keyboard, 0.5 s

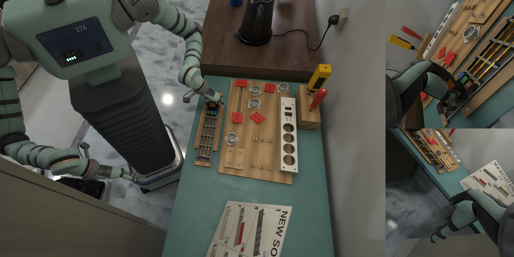R -322 710 225, 0 100 0, 99 0 -10, 81, tips 13 -10 103, 18 89 104, 3 90 105. L 18 766 562, -3 99 13, -97 -6 21, 23, tips 13 -22 104, 17 -57 105, 4 -57 105. Base. Camera 819, -8 86 50, 100 9 0

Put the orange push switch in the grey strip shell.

L> d2 f3 s1 k1 x15
